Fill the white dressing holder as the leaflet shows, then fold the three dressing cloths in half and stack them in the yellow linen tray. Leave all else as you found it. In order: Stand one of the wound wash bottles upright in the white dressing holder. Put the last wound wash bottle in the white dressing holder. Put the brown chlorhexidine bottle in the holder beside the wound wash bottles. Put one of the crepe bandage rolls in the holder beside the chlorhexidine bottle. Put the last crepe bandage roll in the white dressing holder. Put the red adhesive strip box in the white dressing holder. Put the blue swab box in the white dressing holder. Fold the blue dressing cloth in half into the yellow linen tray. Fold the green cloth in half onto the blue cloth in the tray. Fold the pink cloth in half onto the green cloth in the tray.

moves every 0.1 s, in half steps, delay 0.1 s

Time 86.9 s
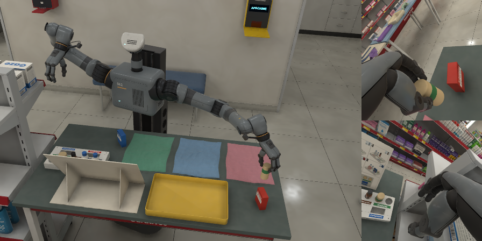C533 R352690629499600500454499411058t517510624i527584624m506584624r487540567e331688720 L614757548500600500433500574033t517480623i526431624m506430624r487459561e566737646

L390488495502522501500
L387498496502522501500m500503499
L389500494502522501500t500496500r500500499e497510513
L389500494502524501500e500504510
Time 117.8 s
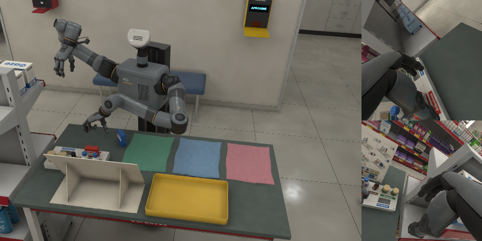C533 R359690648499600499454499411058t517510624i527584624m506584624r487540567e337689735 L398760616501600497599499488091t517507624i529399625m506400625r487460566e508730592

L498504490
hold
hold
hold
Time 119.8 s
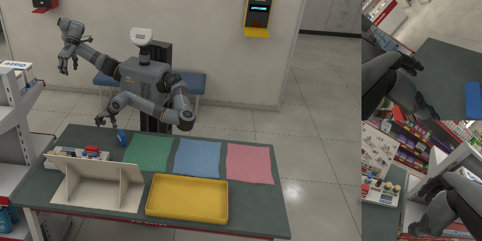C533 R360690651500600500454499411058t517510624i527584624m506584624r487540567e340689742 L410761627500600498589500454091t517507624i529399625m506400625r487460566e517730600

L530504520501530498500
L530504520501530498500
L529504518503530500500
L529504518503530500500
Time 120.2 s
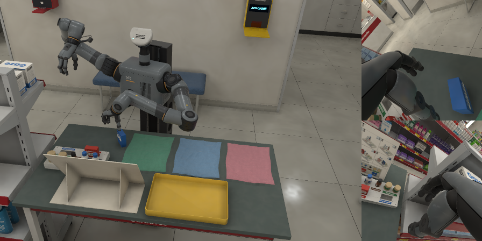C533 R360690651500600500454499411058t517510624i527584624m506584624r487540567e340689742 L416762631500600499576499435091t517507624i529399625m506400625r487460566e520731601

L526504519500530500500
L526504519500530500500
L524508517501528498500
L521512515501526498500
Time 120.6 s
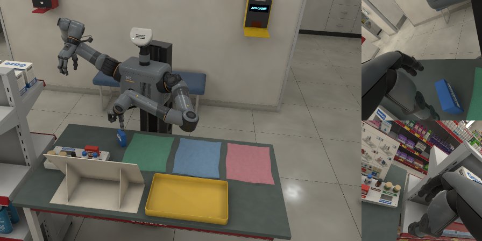C533 R360690651500600500454499411058t517510624i527584624m506584624r487540567e340689742 L422763635499600500558500419091t517507624i529399625m506400625r487460566e521732602

L515524510501516498500
L511532506
L506530505
L502522501500500500500
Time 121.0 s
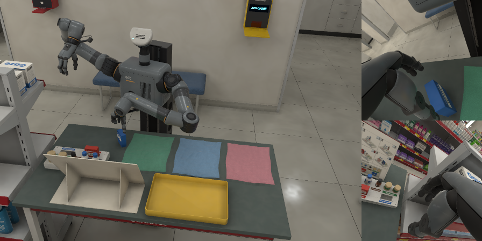C533 R360690651500600500454499411058t517510624i527584624m506584624r487540567e340689742 L425769637500600500550500414091t517507624i529399625m506400625r487460566e522734603

L500512500
hold
hold
L500506500
L500514500
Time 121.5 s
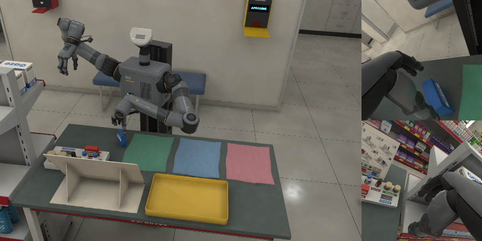C533 R360690651500600500454499411058t517510624i527584624m506584624r487540567e340689742 L425771637500600500550500413091t517507624i529399625m506400625r487460566e523736603

L499520502
L499526502
L500530500
L500530500499500502500e503504503
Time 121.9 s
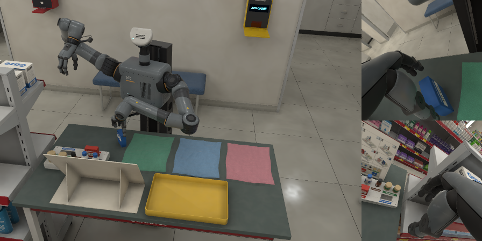C533 R360690651500600500454499411058t517510624i527584624m506584624r487540567e340689742 L425775637500600500550500414091t517507624i529399625m506400625r487460566e523738604

L500524500
L500516500
hold
L500502500
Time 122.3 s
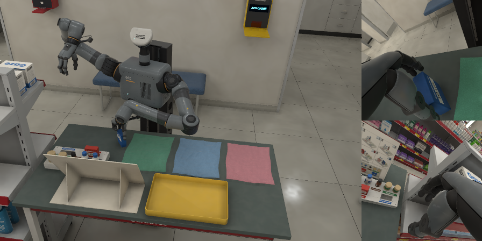C533 R360690651500600500454499411058t517510624i527584624m506584624r487540567e340689742 L425781637500600500550500413091t517507624i529399625m506400625r487460566e523739604

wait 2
Lt500495500i499506500m500505500
hold
Lt500495500m500505500
Lt500496500i500505500m500505500
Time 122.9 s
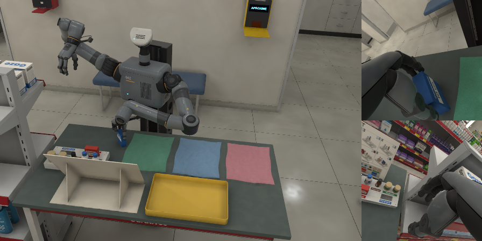C533 R360690651500600500454499411058t517510624i527584624m506584624r487540567e340689742 L425781637500600500550500414081t517502624i528405625m506404625r487460566e523739604

Lt500496500i500505500m500505500
Lt500496500i500505500m500505500
Lt500496500i500505500m500505500
Lt500496500i500505500m500505500
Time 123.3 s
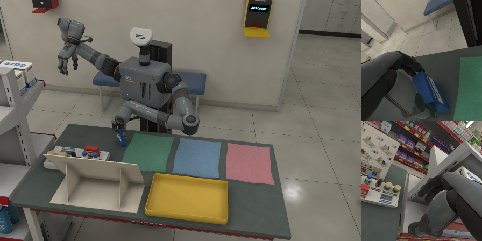C533 R360690651500600500454499411058t517510624i527584624m506584624r487540567e340689742 L425781637500600500550500414071t517498624i527411625m506410625r487460566e523739604

Lt500496500i500505500m500505500
Lt499500500i500501500m500501500
Lt500496500i500502500m500501500r500500499
Lt500494500r500500497
Lm500502500
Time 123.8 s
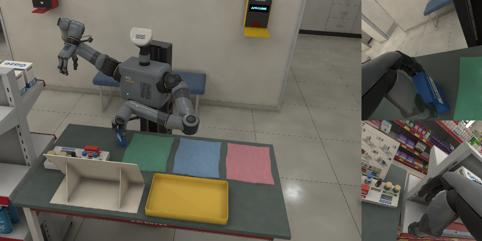C533 R360690651500600500454499411058t517510624i527584624m506584624r487540567e340689742 L425781637500600500550500414068t517497624i527413625m506413625r487460566e523739604

Lt500494500i500503500m500503499r500500497
Li500504500r500500497
Lm500503500
Lr500499498
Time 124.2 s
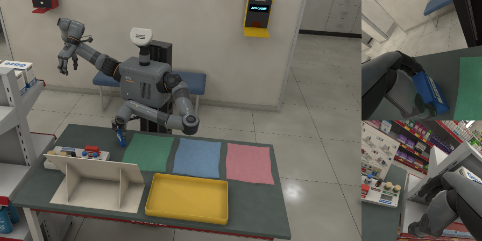C533 R360690651500600500454499411058t517510624i527584624m506584624r487540567e340689742 L425781637500600500550500414066t517496623i527414625m506413624r487460562e523739604

hold
hold
hold
L500488500
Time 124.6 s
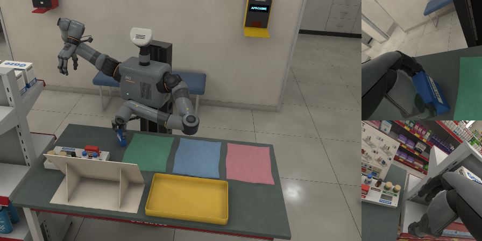C533 R360690651500600500454499411058t517510624i527584624m506584624r487540567e340689742 L425781637500600500550500414066t517496623i527414625m506413625r487459560e523739604

L500472500
L500456500
L497446500
L485438496500498500500
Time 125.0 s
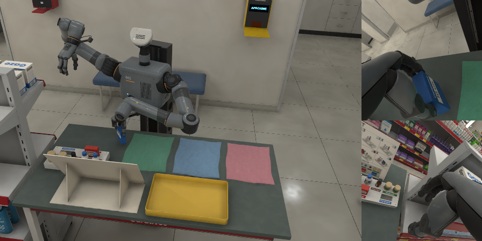C533 R360690651500600500454499411058t517510624i527584624m506584624r487540567e340689742 L425774637499600500550500414066t517496623i527414625m506413625r487459560e523737604

L469434490501492498500
L449452484501482498500
L432472478500472500500
L422486475500468500500t501494500r500500499
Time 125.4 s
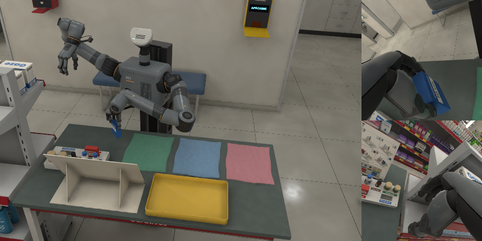C533 R360690651499600500454499411058t517510624i527584624m506584624r487540567e340689742 L417762635500600500558500419066t517496623i527414625m506413625r487459560e516732601

L418490474500466500500
L415492474500468500500
L415492474499468502500
L415492474499468502500
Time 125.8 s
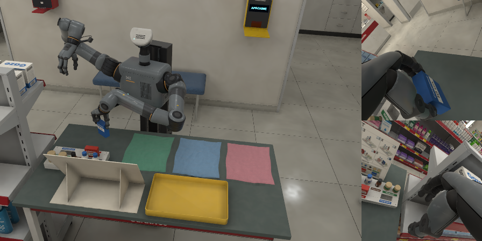C533 R360690651499600500454499411058t517510624i527584624m506584624r487540567e340689742 L398760629501600500576500435066t517496623i527414625m506413625r487459559e504731599

L415494474499468502500
L416494470499466502500e439484505
L418496464499466502500e444480506
L422496457499470502500
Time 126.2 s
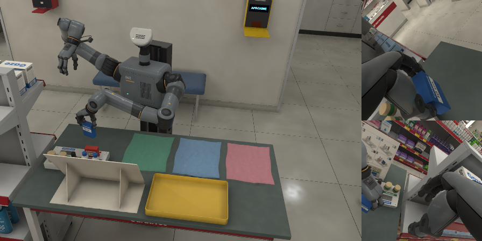C533 R360690651499600500454499411058t517510624i527584624m506584624r487540567e340688742 L380758623501600500590500456066t517496623i527414625m506413625r487459559e490728599

L427500450499472502500
L430502443499474502500
L437504438499476502500
L439508435499476502500
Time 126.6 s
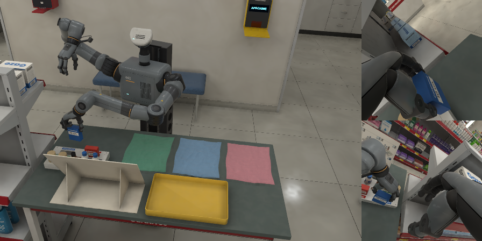C533 R360690651499600500454499411058t517510624i527584624m506584624r487540567e340689742 L364758613501600500597499475066t517496623i527414625m506413625r487459559e478724602

L445516437499476502500
L463532457499484502500
L482546478
L495546491
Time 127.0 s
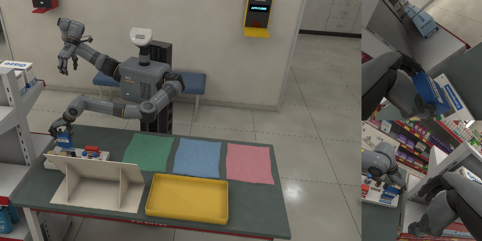C533 R360690651500600500454499411058t517510624i527584624m506584624r487540567e340689742 L354763602501600501599500489066t517496623i527414625m506413625r487459559e468724606

L501534496
L501518498
L500506500
hold
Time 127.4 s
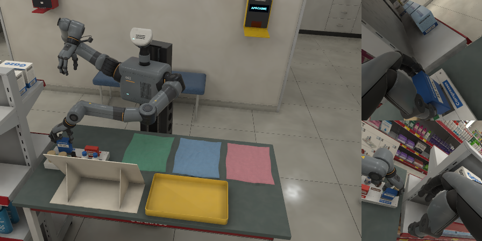C533 R360690651500600500454499411058t517510624i527584624m506584624r487540567e340689742 L354769601500600500599500489066t517496623i527414625m506413625r487459559e467727607

hold
hold
L503502500
L502504501
L502508501e506500499
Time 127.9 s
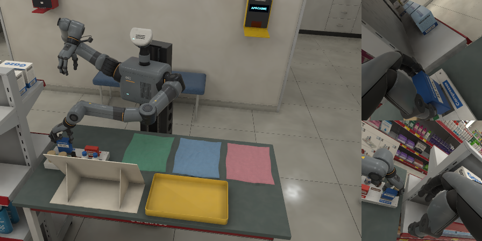C533 R360690651500600500454499411058t517510624i527584624m506584624r487540567e340689742 L354769601500600500599500489066t517496623i527414625m506413625r487459559e467728607

L502510501500500503500e505500497
L502510501
L502510501
L503512500
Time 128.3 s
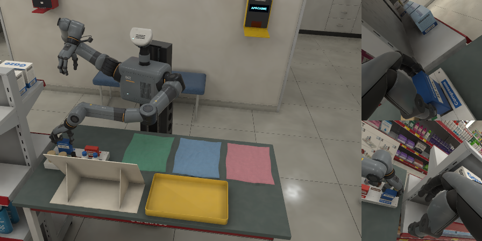C533 R360690651500600500454499411058t517510624i527584624m506584624r487540567e340689742 L354771602499600500599501489066t517496623i527414625m506413625r487459559e468728607

L502512501
L500512500
L500512500
L500510500
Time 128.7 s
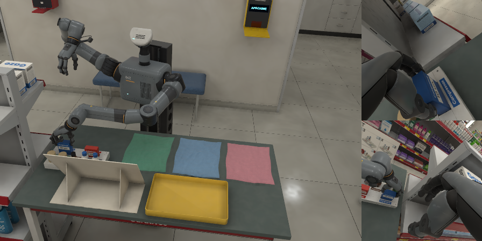C533 R360690651500600500454499411058t517510624i527584624m506584624r487540567e340689742 L354774602499600500599501489066t517496623i527414625m506413625r487459559e469729607

L500510500
L500510500
L502510501
L502512501
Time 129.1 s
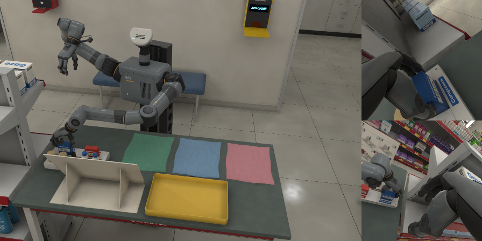C533 R360690651500600500454499411058t517510624i527584624m506584624r487540567e340689742 L354777602499600500599501489066t517496623i527414625m506413625r487459559e468731607

L500512500
L500510500
L500510500
L500510500
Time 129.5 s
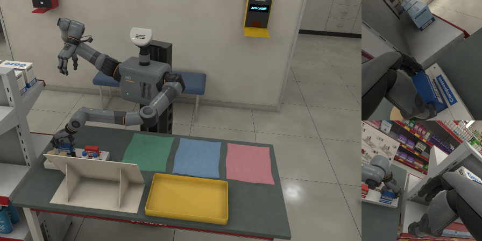C533 R360690651500600500454499411058t517510624i527584624m506584624r487540567e340689742 L354779602499600500599501489066t517496623i527414625m506413625r487459559e468732608

L500498500
L501498498
hold
hold
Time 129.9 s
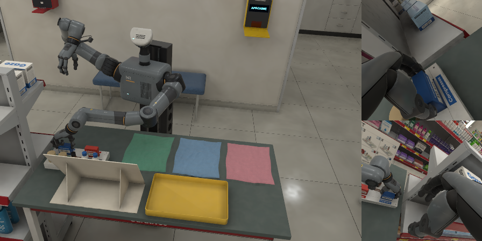C533 R360690651500600500454499411058t517510624i527584624m506584624r487540567e340689742 L354779602499600500599501489066t517496623i527414624m506413625r487459559e468732608

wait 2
Lt500495500i500502500
Lt500498500i500501500m500501500
L500498500t500501500i500499500m500499500
Lt500501500i500499500
Lt500502500i500498500m500498500
Lt500502500i500497500m500497500
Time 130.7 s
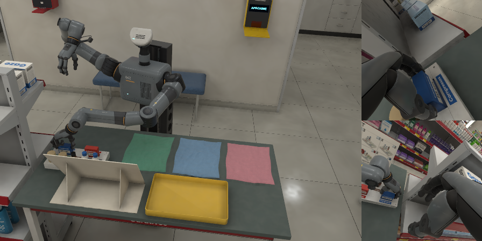C533 R360690651500600500454499411058t517510624i527584624m506584624r487540567e340689742 L354779602499600500599501489069t517498623i527413624m506412625r487459559e469732608

Lt500504500i500495500m500495500
Lt500508500i501490500m500491500r500501504
Lt500508500m500490500r500501505
Li501493500r500501505
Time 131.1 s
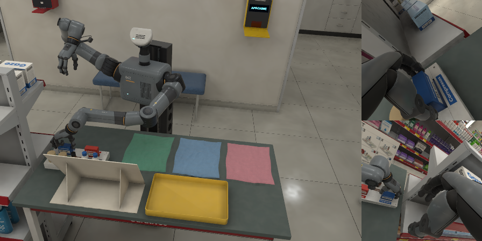C533 R360690651500600500454499411058t517510624i527584624m506584624r487540567e340689742 L354779602499600500599501489079t517502623i528407625m506406625r487459560e469732608

Lr500500504
hold
hold
hold
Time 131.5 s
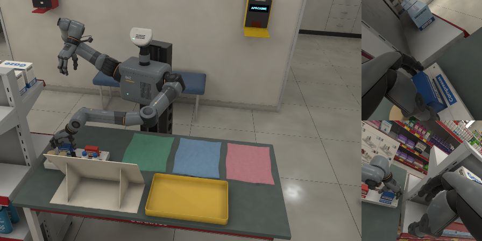C533 R360690651500600500454499411058t517510624i527584624m506584624r487540567e340689742 L354779602499600500599501489092t517508623i529399625m506399625r487460566e469732608

hold
R500498500
L500498500
L500490500
R500502500 L500478500
R501502498 L502460501
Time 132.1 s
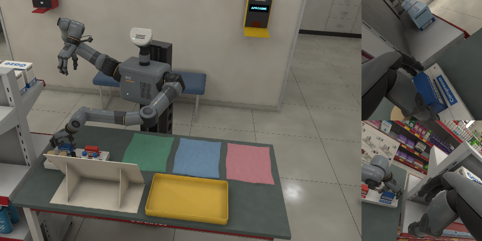C533 R360690651500600500454499411058t517510624i527584624m506584624r487540567e340689742 L354778602499600500599501489092t517508623i529400625m506399625r487460566e468732608

R501502498 L500446503
R501502498 L503432503
R500504497 L510422500
R502514488 L527432496500490500500
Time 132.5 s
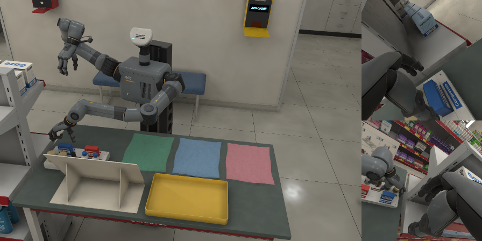C533 R360691651500600500454499411058t517510624i527584624m506584624r487540567e340689742 L355765602499600500599501489092t517508623i529400625m506399625r487460566e469727606

R506526479500498500500 L546454491501478498500
R512534473 L564474485501472498500e564490472
R511536470500498500500 L574484483501470498500
R510538472 L578490484501468498500
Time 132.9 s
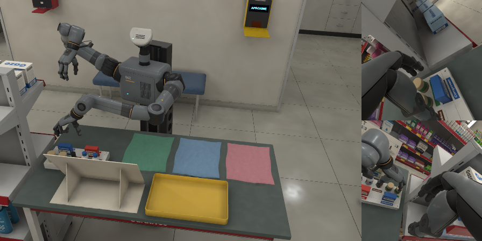C533 R362697646500600500455500411058t517510624i527584624m506584624r487540567e340688741 L366756600499600500600501506092t517508623i529400625m506399625r487460566e478723602

R510540472500498500500 L577492485501468498500
R510538472 L575490484500468497500
R510538472500498500500 L576490482501468496500
R511538470 L576490482503466497500
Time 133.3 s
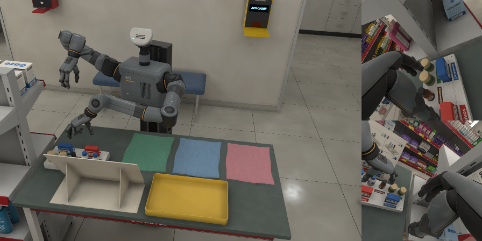C533 R364705640500600500456500410058t517510624i527584624m506584624r487540567e339687738 L382753596499600499595501530092t517508623i529400625m506399625r487460566e495724598

R511538470498498499500 L576490482501466498500
R513538472 L574492483500468497500e558488501
R516540471500498500500 L572492484500468497500
R519544467500498500500 L571494486500468497500
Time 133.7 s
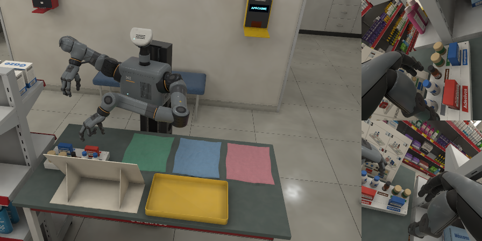C533 R366714633500600500457500409058t517510624i527584624m506584624r487540567e337687734 L399751592499600500584501554092t517508623i529400625m506399625r487460566e509723598

R522550461500498500500 L572494484501468498500
R528556456500496500500 L571496486501470498500
R534562453 L570498487500472497500
R536564452e492494434 L567500488500472497500
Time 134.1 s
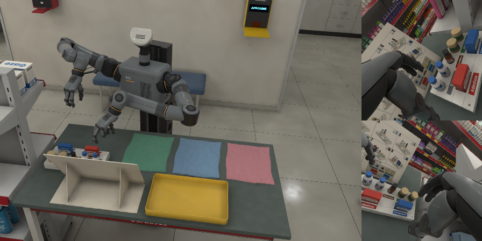C533 R372725624500600501460501409058t517510624i527584624m506584624r487540567e335686724 L415750589499600500569501572092t517508623i529400625m506399625r487460566e522722600

R538562454497498500500 L561498488501472498500
R539564452497496500500 L563498489501472498500
R538564454 L563500489501474498500
R534556458500498500500 L556500492501476498500
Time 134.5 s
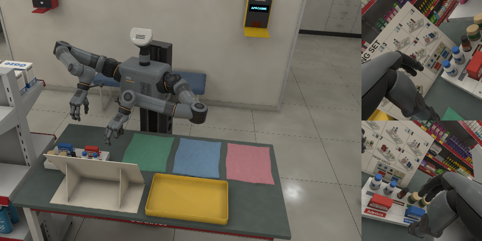C533 R380740614500600500461500408058t517510624i527584624m506584624r487540567e334685709 L429750586499600500552500585092t517508623i529400625m506399625r487460566e532721604

R529546464500498500500 L546500494500480497500
R522534474 L535500495500484497500
R515526484 L524500496500488500500
R508512491 L513500497500494500500e511490506
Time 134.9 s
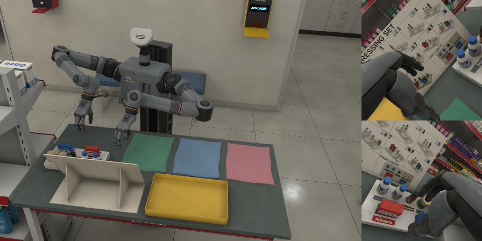C533 R386749607500600500462500407058t517510624i527584624m506584624r487540567e335687695 L439750584500600500539500592092t517508623i529400625m506399625r487460566e539719607

hold
R500500500
hold
hold
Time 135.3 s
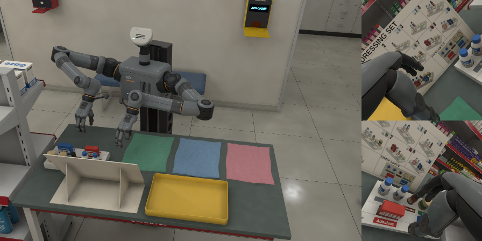C533 R386750606500600500462500408058t517510624i527584624m506584624r487540567e335688693 L440750584500600500538500593092t517508623i529400625m506399625r487460566e541718608

B498500507
B493500520
R504498501500498500500 L503498503 B487500538
L507498504 B482499553
